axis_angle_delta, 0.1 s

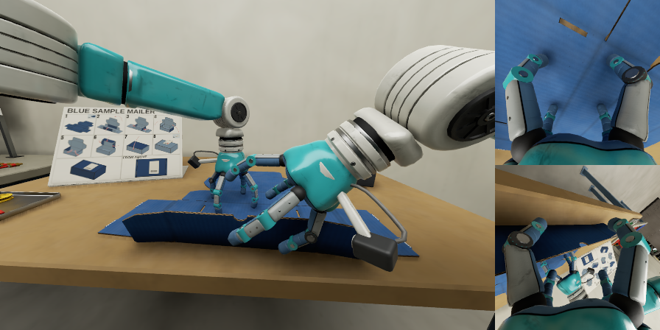R 384 -16 85, 31 68 -67, 28 60 75, 111, tips 0 -62 123, 62 0 123, 0 62 124, -62 0 124. L 566 40 14, 0 0 -100, 44 90 0, 106, tips 0 60 123, 60 0 123, 0 -59 123, -58 0 123. Base. Head 0 14. Camera 170 0 206, 97 0 -25, 0 -100 0

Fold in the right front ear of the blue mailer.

right position: -0.3 -4.0 -0.4; rotation: 0.22 0.01 0.98 4.6; gripper: 11.2; thumb: 0.0 0.0 0.0; index: 0.0 0.0 0.0; middle: 0.0 0.1 0.0; ring: -0.1 0.0 0.0
left position: 0.0 0.1 -0.8; rotation: 0.99 0.17 0.03 0.5; gripper: 10.6; thumb: 0.0 0.0 0.0; index: -0.7 0.0 0.2; middle: 0.0 -0.1 0.0; ring: -0.4 0.0 0.0
base: 0.0 0.0 0.0
